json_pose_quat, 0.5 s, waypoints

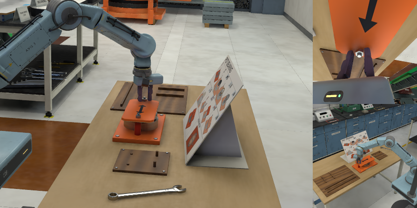R 554 360 83, 1 0 -100, -89 -46 -1, 27. Base. Camera 770 -1450 641, -8 95 -30, 99 10 4
{"arm": {"position": [0.554, 0.360, 0.083], "rotation": [0.002, -0.856, 0.518, -0.003], "gripper": 0.027}, "base": [0.000, 0.000, 0.000]}

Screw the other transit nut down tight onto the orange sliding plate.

{"arm": {"position": [0.561, 0.357, 0.082], "rotation": [0.002, -0.986, 0.169, -0.003]}}
